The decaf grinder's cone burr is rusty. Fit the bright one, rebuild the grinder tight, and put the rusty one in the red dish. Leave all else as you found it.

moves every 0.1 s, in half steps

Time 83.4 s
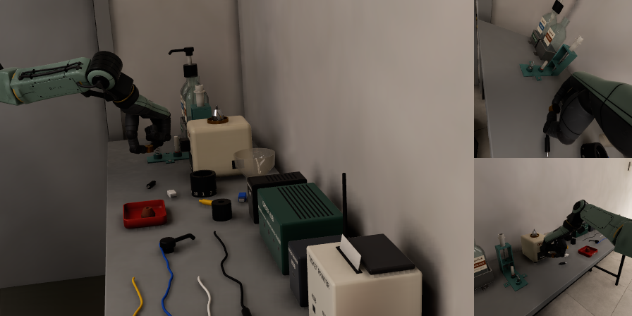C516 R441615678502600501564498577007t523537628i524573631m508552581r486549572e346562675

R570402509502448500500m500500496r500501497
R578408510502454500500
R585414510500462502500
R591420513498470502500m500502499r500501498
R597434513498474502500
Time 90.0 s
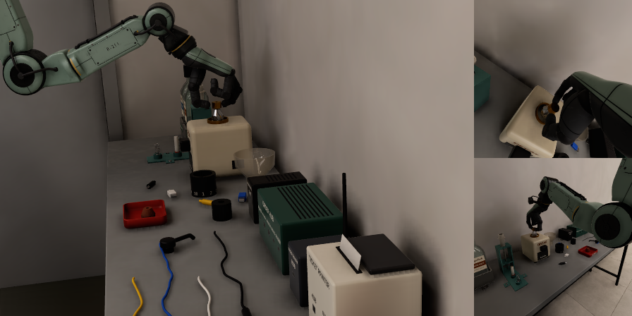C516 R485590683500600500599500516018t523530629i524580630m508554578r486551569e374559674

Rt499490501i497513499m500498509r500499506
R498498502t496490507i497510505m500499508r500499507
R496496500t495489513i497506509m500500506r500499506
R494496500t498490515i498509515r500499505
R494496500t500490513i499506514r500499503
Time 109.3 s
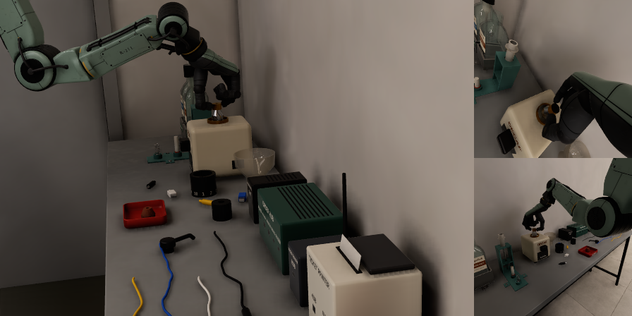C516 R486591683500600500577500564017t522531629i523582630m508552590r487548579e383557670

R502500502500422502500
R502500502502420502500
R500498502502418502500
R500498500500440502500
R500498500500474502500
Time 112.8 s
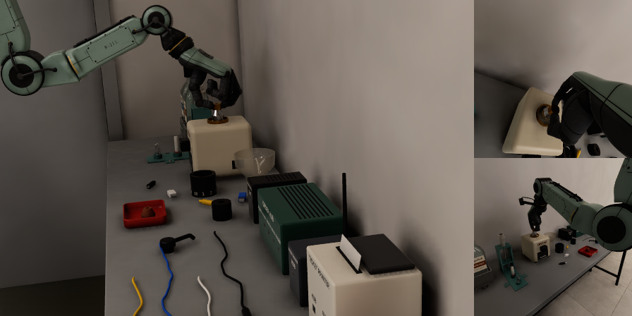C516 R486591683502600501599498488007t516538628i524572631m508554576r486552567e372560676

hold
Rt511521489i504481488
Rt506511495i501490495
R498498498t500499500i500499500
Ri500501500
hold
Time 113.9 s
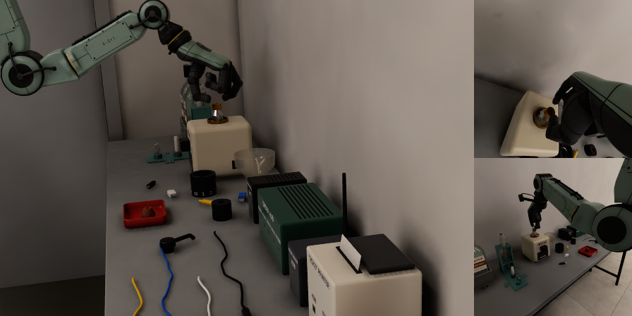C516 R486585683506600501599494487017t517531629i524579631m508554577r487550569e371560676

R498448500502500472500t504499499i499504500m500498509r500499506
R498470500501500482500t503501500m500500507r500499506
Rm500500505r500499506
R502500500500500498500
R500502500m500500502
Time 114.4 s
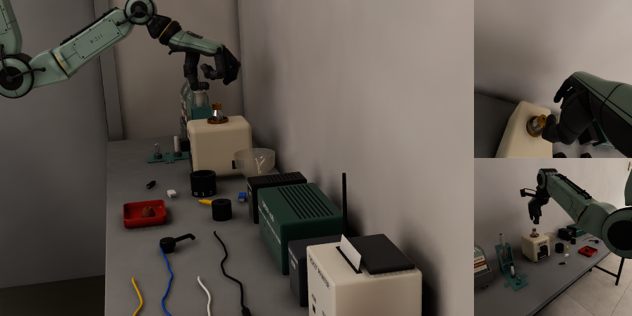C516 R486578683520598502597480487019t522529629i523583631m508552589r487548579e366561675

hold
hold
hold
Rt501499501i500501502m500500501
Rt501493510i500510512m499501514
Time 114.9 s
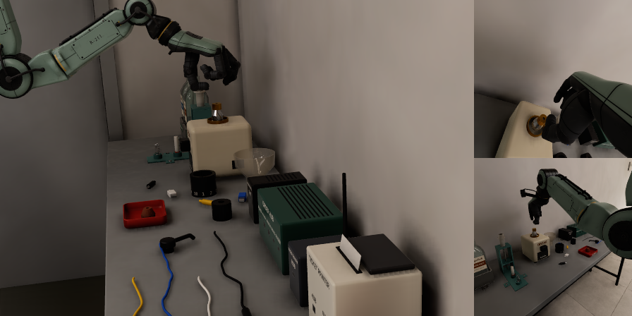C516 R486578683520598502597480487019t522530629i523583631m508553589r487549579e365561675

Rt501478518i501525519m498516539
Rt501467518i505535516m499551556
Rt500468510i508529507m501567545
Rt498479502m502551521
Rt496490499i504505499m502530503
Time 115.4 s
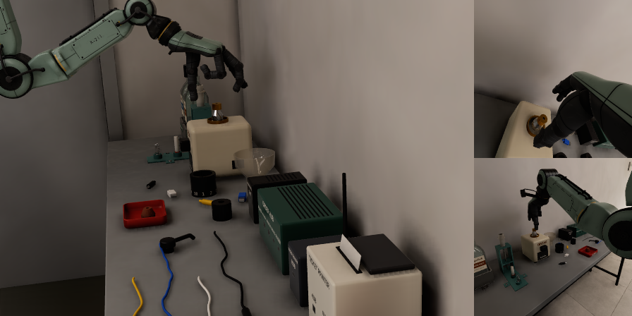C516 R486578683520598502597480487108t523492649i529623650m507614651r487549579e365561675

Rt497495498m501512499
Rt498498499
R497506492498494496500t499504501i500496501m500494500
R492516477497484486500t500508501i500492500m500488500
R487524461493476481500t500511501i500489500m500488500
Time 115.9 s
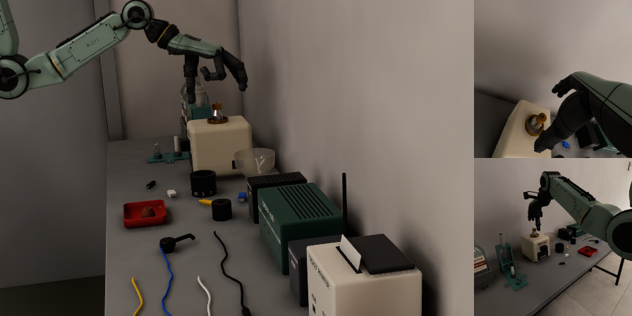C516 R486579681524597502597476493109t519491649i530620650m508618650r487549579e361561674

R482532449491472485500t500511500i500490500m500490500
R480538442491470489500t500511500i500490500m500491500
R484544439490468499500t500511500i500490500m500495500
R489548435489464513500t500505500i500496500m500495500
R489552433488460523500t500504500i500496500m500496500
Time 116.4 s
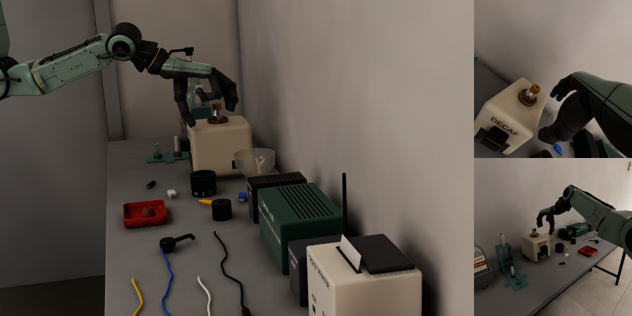C516 R481590665527596502593473524079t520508649i530605650m508606650r487549579e357562672

R487558425488454529500t500507500i500497500m500495500r500500499
R486562421488452531500t499500500i500499500m500499500r500500501
R485560429492456527500t500503500i500498500m500498500r500500501
R488554443496464522500t500498500i501500500m500501500r500500501
R492540465497476514500
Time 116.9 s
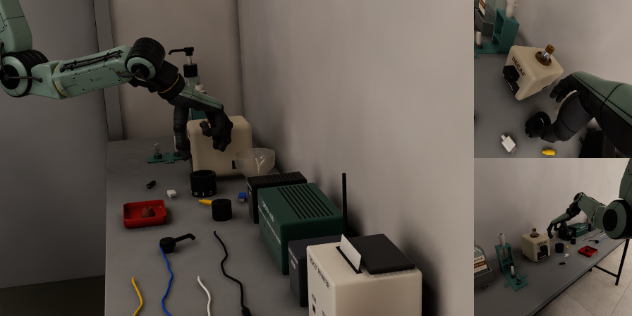C516 R476607646503600500579497562072t519511649i531602650m508602650r487548580e377558661

R497528486497490508500m500501500
R498516496
R500506500i499500500
R500502500500500500500
hold
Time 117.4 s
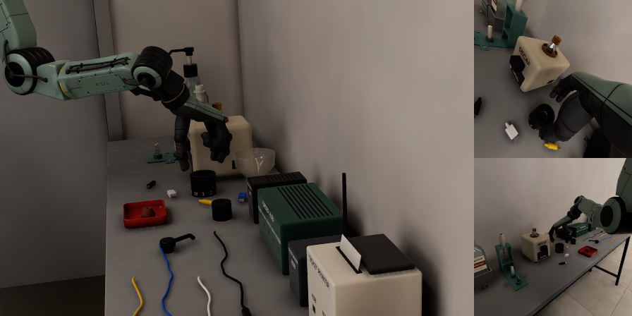C516 R476611644500600499576501565074t519510649i531603650m508603650r487548580e380557659

hold
hold
R500514500
R500530500
R500538500
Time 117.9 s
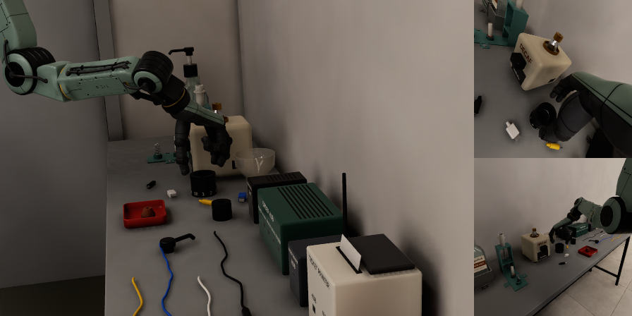C516 R476615644499600500576501565074t519510649i530603650m508603650r487548580e380556659

R500536500
R500530502
R500524502
R500514500
hold
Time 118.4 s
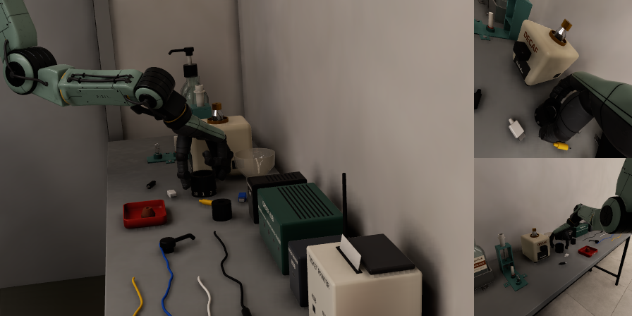C516 R476622644499600500576501565074t519510649i530603650m508603650r487548580e380556659

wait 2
Rt500501500i500499500m500498500
Rt500505500i500495500m500495500
hold
Ri500495500m500495500
Rt500504500i500495500m500495500
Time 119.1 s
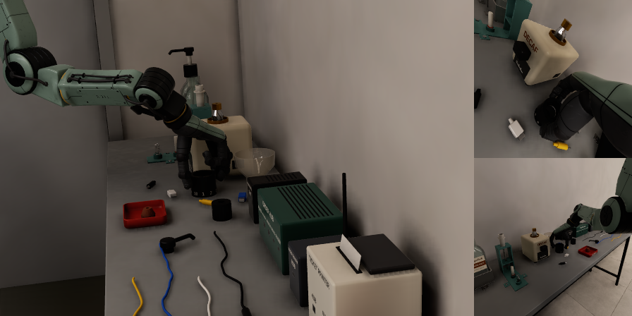C516 R476622644500600499576501565065t520514649i530598650m508598650r487548580e380556659

Rt500504500i500495500m500495500
Ri500495500m500495500
Rt500504500i500495500m500495500
Rt500504500i500495500m500495500
Rt500500499i501500500m500499500
Rt501513498i500495499m500495498r500500498
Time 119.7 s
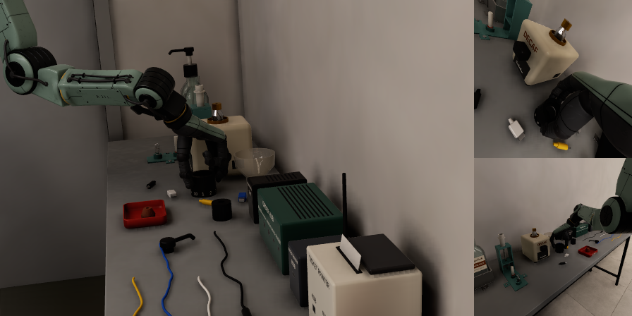C516 R476622644500600500576501565055t520517649i531591650m508591650r487548580e380556659

Rt502527495i499488498m500489497r500500496
R502494502t503537492i498483497m500484495
R502470504500498500500t502534492r500500496
R503442510500494500500t503535491i498480496m499481495r500500497
R508414527500488498500r500500497
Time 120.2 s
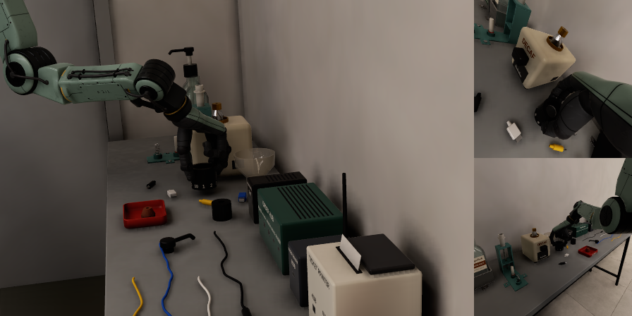C516 R476616645500600499574501567050t520521648i531590650m508591650r487549575e380556659

R513394543502482498500r500500497
R516386551504478498500i498481496r500501497
R518388555502474500500
R517390563502470500500r500501497
R517394569502464500500
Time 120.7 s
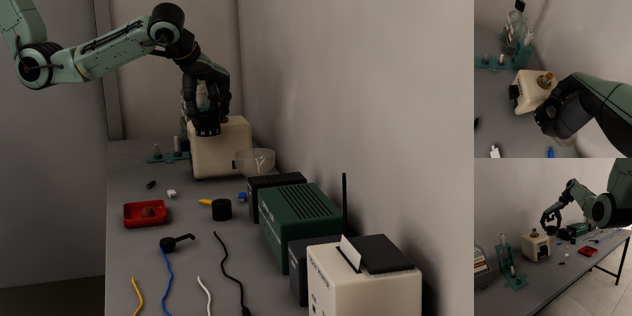C516 R480589657502600500561499580050t520521649i531590650m507590650r487549571e389553660

R518404580500454502500
R518420588498448504500r500501498
R516454589500450504500
R514490579500458502500
R508514551500474500500
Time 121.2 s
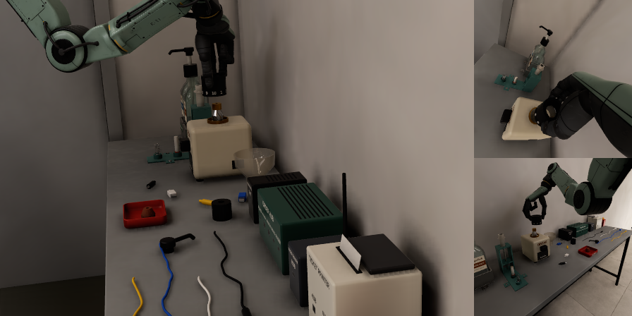C516 R485571681500600499519501598050t520521649i531590650m507590650r487551568e406545664

R502522522502488500500
R500516506
hold
hold
hold
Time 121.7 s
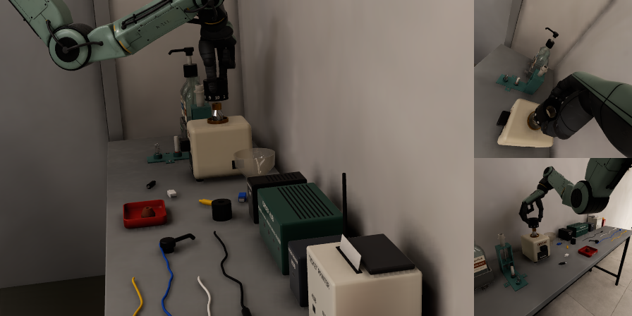C516 R485574684500600500513500599050t520521649i531590650m507590650r487551568e406545665

hold
R498516500500494498500
R498532500500486498500
R498540500500478500500
R500538500500472500500
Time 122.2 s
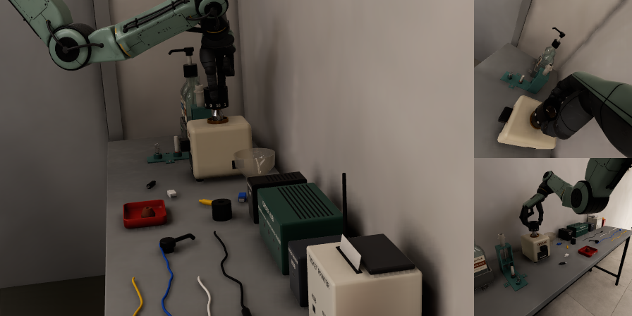C516 R485580684501600500503500600050t520521649i531590650m507590650r487551568e407545666

R500532500500476500500
R500522500500486500500
R500514500500494500500
R498510500
R498506500
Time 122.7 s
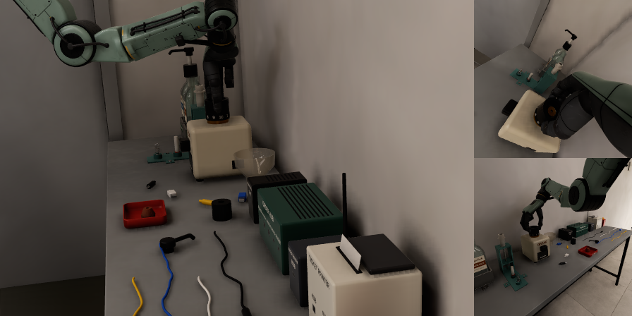C516 R485587684500600500491500600050t520521649i531590650m507590650r487551568e409543666

hold
hold
hold
R500500502498538500500
R502500502498578500500
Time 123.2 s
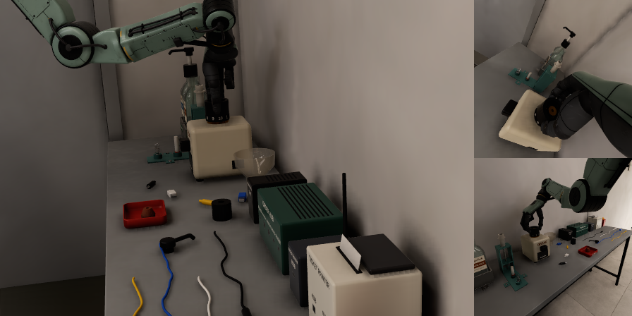C516 R485587684500600500502500600050t520520649i531590650m507590650r487551568e406545666

R500500500500590498500t502535491m500483495r500501500
R500500500500586498500
R502500500500582500500
R502500500500578500500
R500500500500574498500
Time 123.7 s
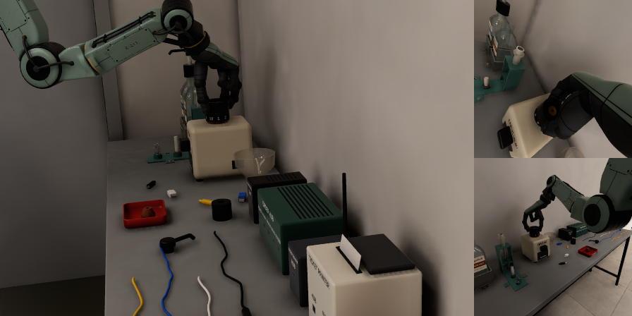C516 R485587684500600500569500573050t520520649i531589650m508590650r487552568e385556670

R500500500498572498500
R502500500498556500500
R502498500500526500500
hold
hold
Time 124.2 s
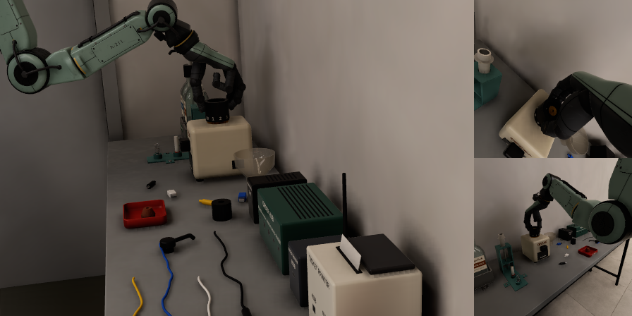C516 R485587684500600500594500534050t519520649i531589650m508590650r487552568e377558673

Rt502526495i498487498m500488497
Rt501509499i499496499m500496499
Rt500499500i500501500m500501500
hold
R500496500i500501500m500501500
R500492500t500501500i500501500m500501500
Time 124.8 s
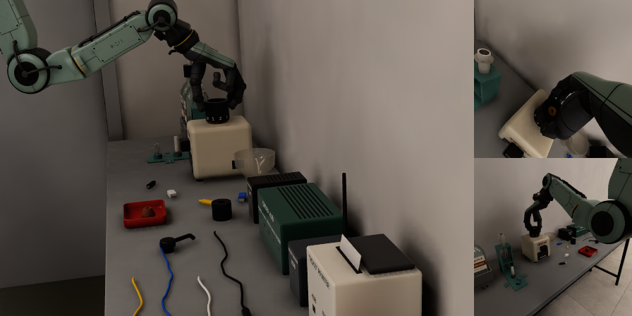C516 R485587684500600500594500534055t520517649i531591650m508592650r487552568e378558673

R500488500t500498500i500503500m500503500
R498488496t500495500i500506500m500506500r500499503
R494494475t500492500i500509500m500509500r500499506
R487500453i500508500r500499506
R480502442t500497500i499505500r500499507
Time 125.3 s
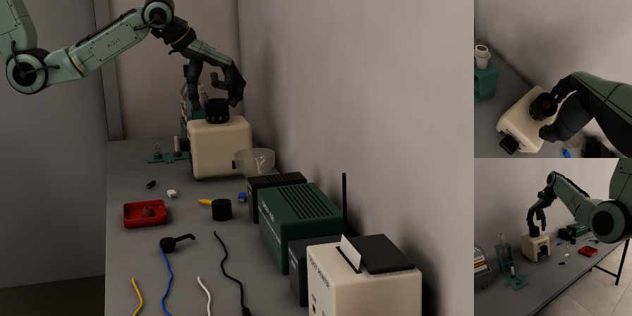C516 R484585677500600500594500535074t519510649i532605650m508601650r487550573e377558671

R474500444r500499506
R459500455i499495500r500498505
R444502470t500501500i500493500
R436502495i500492500
R438502520r500500501
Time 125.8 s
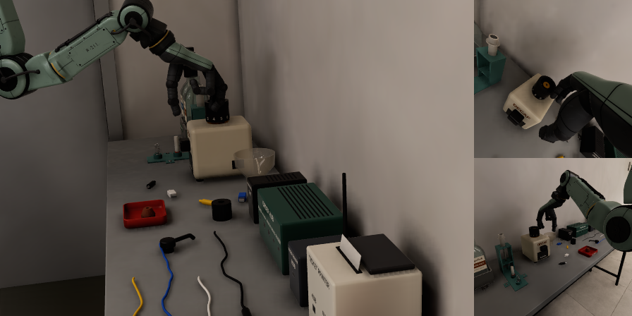C516 R473585668501600500594499534072t519510649i529601650m508601650r487548579e368560670

R453502541i501498500
R470502554i502501500
R482502557i501502500
R490504557i501503500
R506506561m502508500
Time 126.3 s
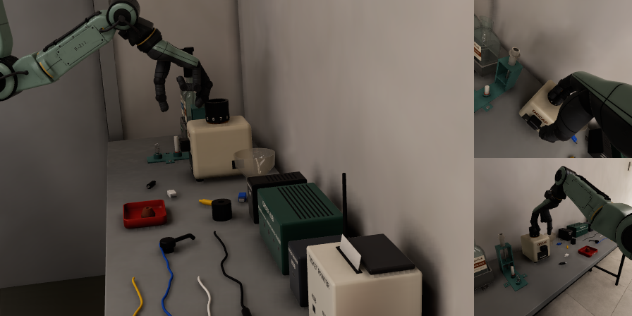C516 R464584682501600500594499534067t519511649i531601650m507593649r487548580e359562673

R526506558m502511501
R549506544m502513501
R563506523m500514501
R562502497m499511501
R556500476
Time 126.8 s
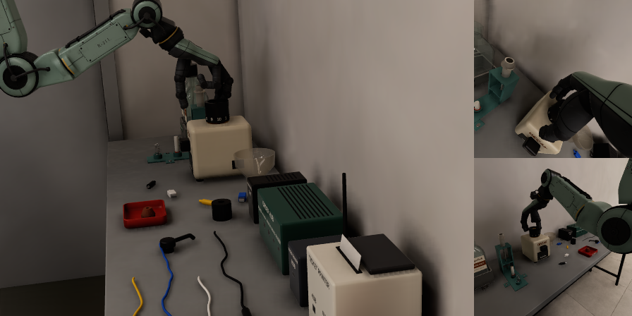C516 R477585689500600500594500535075t519511649i531601650m510608650r487549580e369560674

R539500463m498502500
R523500456m499496500
R517500453m500494500
R516500449i499499500m500494500
R500500446i498496500m500496500
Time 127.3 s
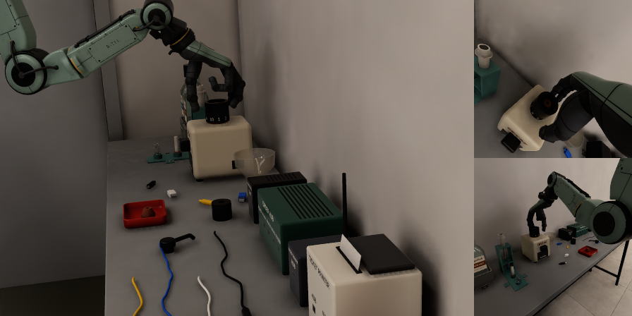C516 R484586677500600500594500535075t519511649i532606650m508603650r487549580e377559671

R480500444i498494501
R459500451i499492501
R442500464
R433500489i500493500
R431502511
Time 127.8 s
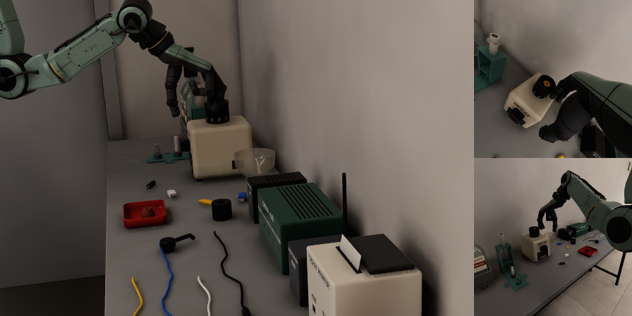C516 R470585668501600500594499534071t519511649i530599650m508602650r487549580e368560670

R445502536i501501500
R464500556i501503500
R477500565
R489502567
R509504569m501502500
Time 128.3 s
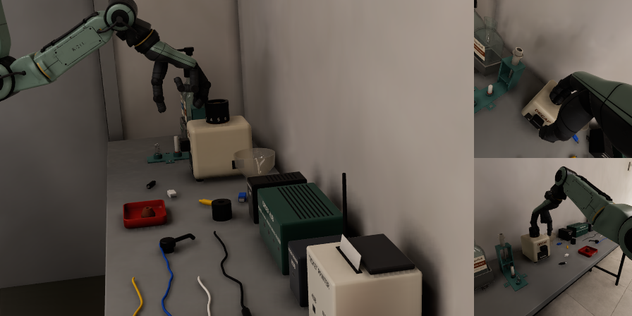C516 R463585684501600499594499534071t519511649i531601650m508600650r487549580e357562674

R529504564
R553504548m501503500
R566500527
R568498501
R562498476
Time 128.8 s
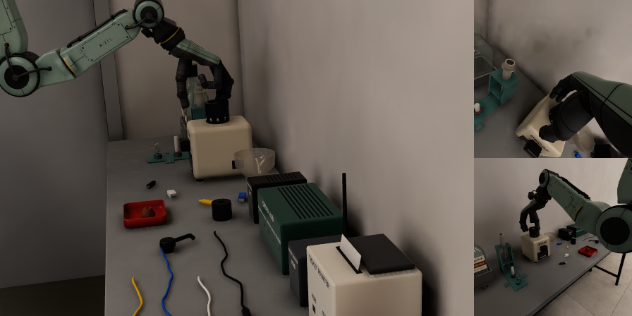C516 R478586691499600499594501535072t519511649i531601650m509602650r487549580e370560675

R547498457m499499500
R532498450
R514500467
hold
hold
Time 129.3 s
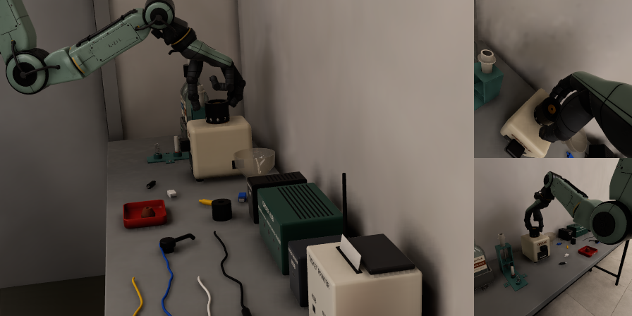C516 R484586683500600500594500535072t519511649i531601650m508602650r487549580e377559673

hold
hold
hold
R496500494
R495500486
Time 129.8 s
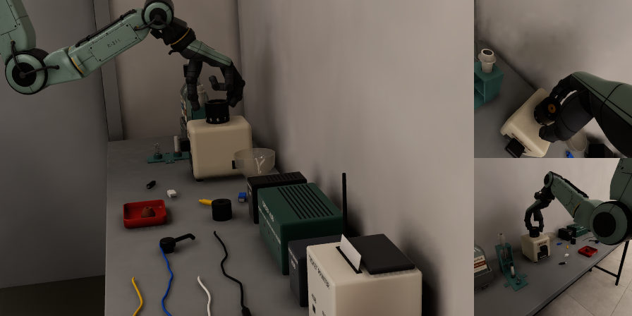C516 R483586683500600500594500535072t519511649i531601650m508602650r487549580e376559673

R498500474
R503500462
R494500451
R480500446
R459500455i499493500
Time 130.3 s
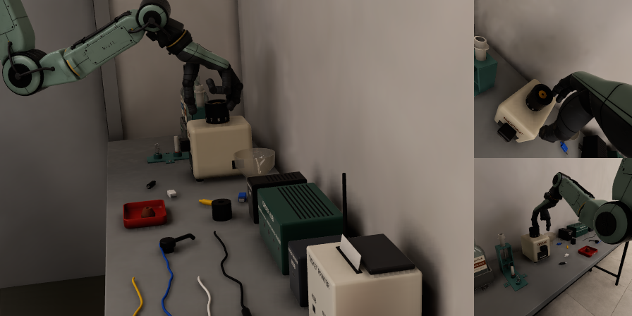C516 R482586672500600500594500534075t519511649i531607650m508602650r487549580e375559670

R442500470i499492500
R431502489i500492500
R431502507
R443502534
R462500553i501502500
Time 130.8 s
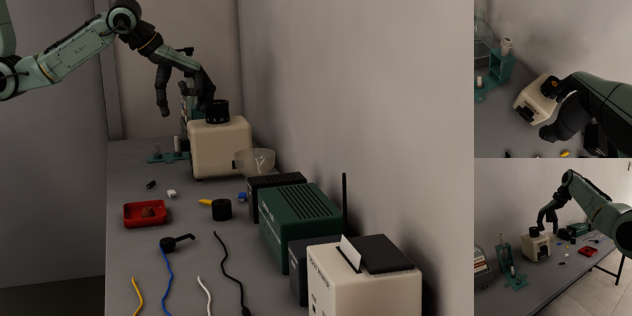C516 R466586671501600500594499534070t519511649i530599650m508602650r487549580e361561672

R477500565
R489500567i500503500
R509504567m501502500
R531504564i500501500
R553502548m501505501
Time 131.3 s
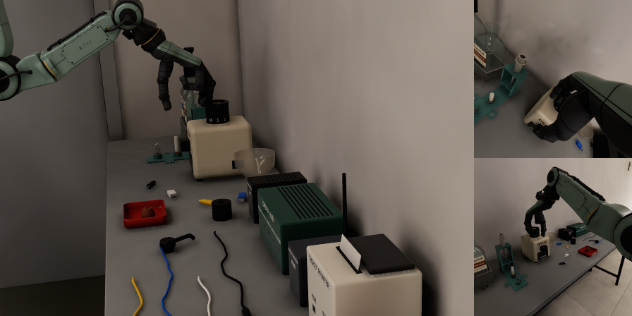C516 R467586690500600499594500534072t519511649i531601650m508601650r487549580e359562674

R566502527
R568500501m500501500
R562498478m500499500
R547498457
R530498450
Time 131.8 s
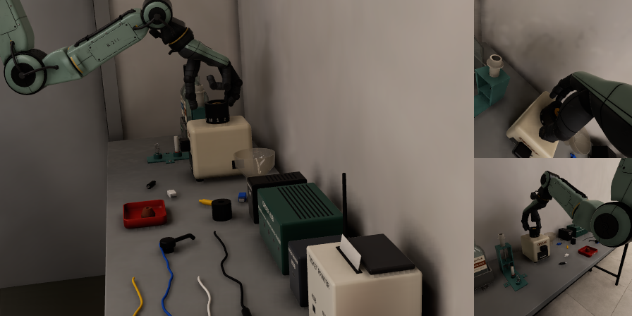C516 R482586686500600500594501535072t519511649i531602650m508602650r487549580e375559674

R514498467
hold
R500500500
hold
hold
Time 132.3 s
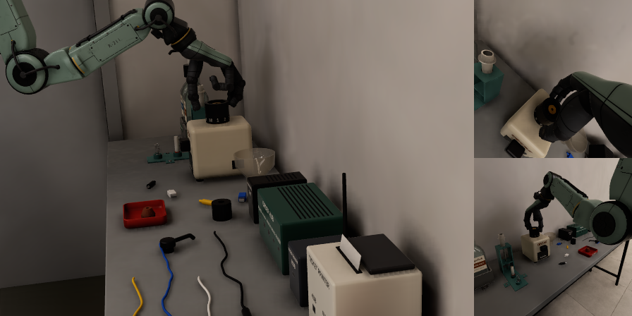C516 R484586683500600500594500535072t519511649i531602650m508602650r487549580e377559673

hold
R500500500500484500500t500501500i500498500m500498500
R500502500500468500500t500504500i500495500m500495500
R502502500500452500500
R504502502500440500500t500504500
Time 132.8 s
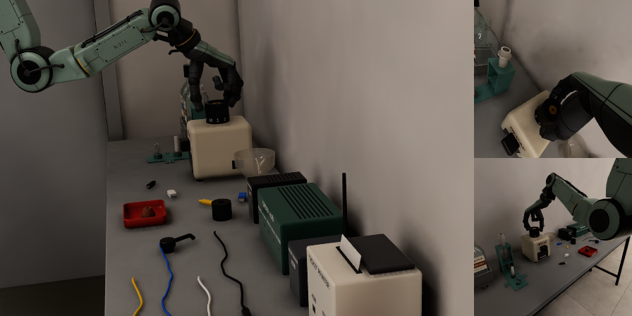C516 R484586683500600500584500555066t520513649i531598650m508598650r487549580e380557671

R504502500500436500500t500503500m500498500r500500499
R502504500500434500500t500510499i500495500m500494499r500500497
R502504502500432500500t501516498i499491499m500491498r500500496
R502502502500434502500t500499500i500501500m500501500r500500501
R504502500500434502500t499494500
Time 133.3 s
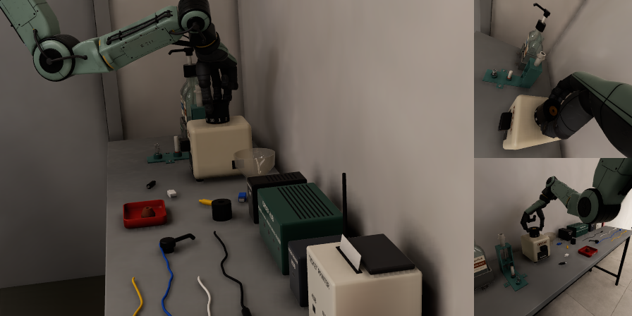C516 R484587684501600499535500594053t520520648i530592650m508594649r487549577e396551667

R504502500500436500500t499493500i500506500m500504500
R502502502500444500500t499496500i500502500m500502500
R502502502500454502500t500499500
R500500500500466502500t500501500i500499500
R500500500500478500500
